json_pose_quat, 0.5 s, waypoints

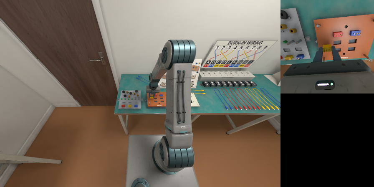R 524 37 887, 0 0 -100, -1 -100 0, 29. Base. Camera 0 149 1571, 63 -1 -78, -1 -100 0
{"arm": {"position": [0.524, 0.037, 0.887], "rotation": [0.001, -1.000, 0.003, -0.001], "gripper": 0.029}, "base": [0.000, 0.000, 0.000]}

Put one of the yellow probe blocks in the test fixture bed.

{"arm": {"position": [0.529, -0.004, 0.873], "rotation": [0.000, -1.000, 0.003, -0.002], "gripper": 0.020}}
